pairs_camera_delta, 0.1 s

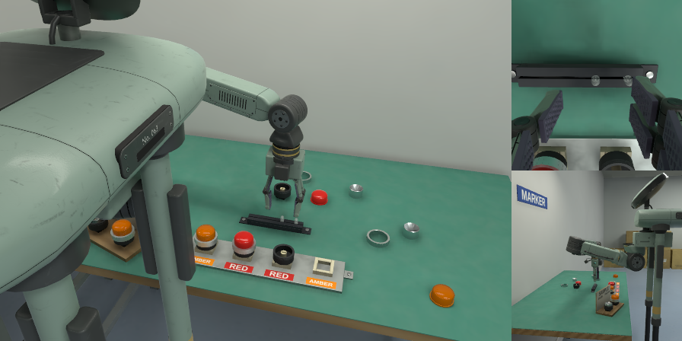R 68 84 1081, -1 85 52, 97 14 -20, 61. Base. Camera 716, 1 -85 -52

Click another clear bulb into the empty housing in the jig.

position x=+0 y=+2 z=+1 grip=-40 | base forward=+0 left=+0 turn_left=+0.0
